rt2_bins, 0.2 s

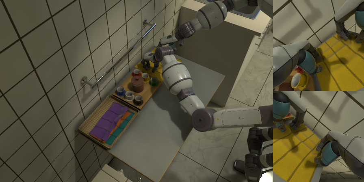R 819 -327 28, 1 -1 -100, 100 -6 1, 25, tips 21 35 153, 30 81 154, 6 81 155. L 870 -156 28, 0 0 -100, -92 40 -1, 24, tips 21 -36 153, 30 -80 155, 6 -80 154. Base. Camera 507 987 1278, 24 -58 -78, -94 -35 -2

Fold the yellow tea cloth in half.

0 128 128 125 128 128 128 186 128 126 128 128 130 128 128 129 128 128 128 126 128 128 128 192 129 129 128 128 127 128 128 127 128 128 128 128
